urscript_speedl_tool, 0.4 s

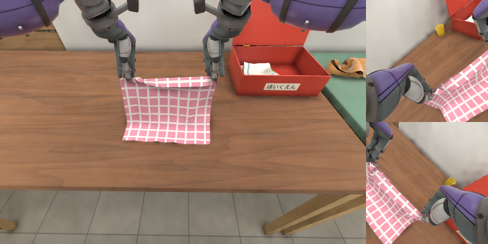R 79 263 402, 6 97 -25, -20 26 94, 0, tips 14 39 125, 21 52 126, 4 50 126, -13 47 122. L -144 262 401, -2 97 -25, -7 -26 -96, 0, tips 14 -38 125, 20 -50 126, 3 -48 125, -12 -47 122. Base. Head 0 49. Camera 426, 0 75 66, 100 0 0

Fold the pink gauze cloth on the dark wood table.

speedl(in_tool([-0.010, 0.067, 0.038, 0.09, 0.01, -0.01]), a=5) # right
rq_move(255) # right
set_thumb([0.000, 0.000, 0.000]) # right
set_index([0.000, 0.000, 0.000]) # right
set_middle([0.000, 0.000, 0.000]) # right
set_ring([0.000, 0.000, 0.000]) # right
speedl(in_tool([-0.003, -0.070, 0.038, -0.11, 0.00, 0.00]), a=5) # left
rq_move(255) # left
set_thumb([0.000, 0.000, 0.000]) # left
set_index([0.000, 0.000, 0.000]) # left
set_middle([0.000, 0.000, 0.000]) # left
set_ring([0.000, 0.000, 0.000]) # left
set_base([0.000, 0.000, 0.000])
set_head([0.00, 0.00])
